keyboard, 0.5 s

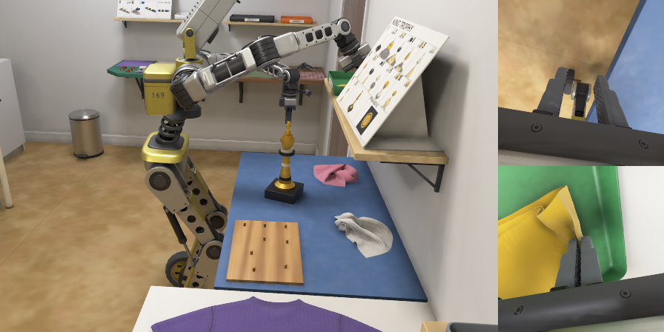R 427 353 1549, 58 81 -5, 81 -58 -8, 3. L 188 631 1906, 0 100 0, 1 0 -100, 33. Base. Camera 751, 1 41 91, 100 -2 0

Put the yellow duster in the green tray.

R> d13 w4 j1 z22
